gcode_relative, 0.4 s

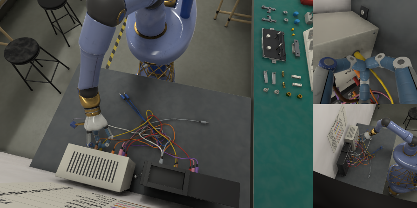R 652 -73 49, 73 30 -61, -68 35 -64, 0, tips 0 -6 131, 8 4 134, -8 4 134. Base. Camera 727 165 809, -39 -7 -92, -22 98 2

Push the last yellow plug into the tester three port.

G91 G1 X-4.9 Y-0.9 Z-0.4 A0.0 B0.0 C0.0 S0.0
M100 (thumb) 0.0 -18.0 9.1
M100 (index) 19.9 11.9 14.2
M100 (middle) -20.9 11.9 14.2
